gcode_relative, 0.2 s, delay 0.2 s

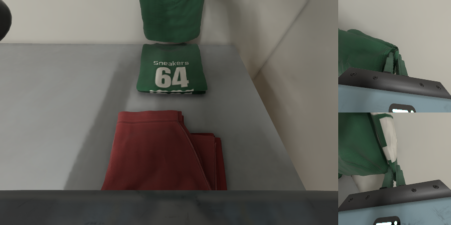R 833 -110 377, 95 12 -29, 29 2 96, 8. L 827 94 376, 95 9 -29, 29 0 96, 9. Base. Head 0 56. Camera 217 0 391, 56 0 -83, 0 -100 0

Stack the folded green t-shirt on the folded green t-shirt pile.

T1 G91 G1 X14.7 Y0.3 Z-10.2 A0.1 B-1.6 C0.1 S5.2
T2 G91 G1 X14.5 Y0.4 Z-10.7 A0.1 B-2.1 C0.0 S5.1
